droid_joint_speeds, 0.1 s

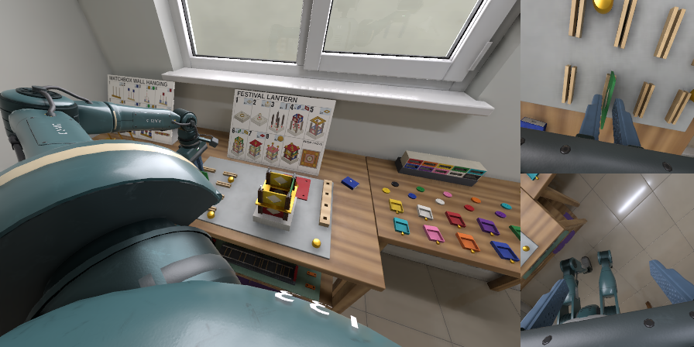R joints 144 48 -113 110 -52 97 -123, 361 -208 382, 0 0 -100, 0 -100 0, 110. L joints 69 102 -93 89 -84 67 -75, 266 626 59, 0 -1 -100, -87 -50 1, 16. Torso joints 335. Base. Head 48 42. Camera 85 63 529, 49 56 -67, 75 -66 0

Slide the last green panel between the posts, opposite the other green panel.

[0.00, 0.00, 0.00, 0.00, 0.00, 0.00, 0.00, 0.00, 0.00, 0.00, 0.00, 0.00, 0.00, 0.00, 0.00, 0.86, 0.000, 0.000, 0.000, 0.00, 0.00, 0.00]
